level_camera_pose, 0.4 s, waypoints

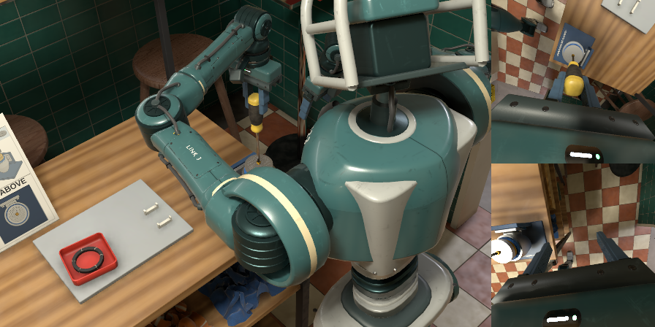R 131 982 1240, -20 96 19, 70 1 72, 86. L -18 861 1096, 0 100 -1, -78 0 63, 29. Base. Camera 1172, -3 69 72, 100 5 0
R533746560480596519570501572086 L496715524500600499422500563029 B500500500

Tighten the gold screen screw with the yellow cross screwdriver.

L496716524499600500500500600000
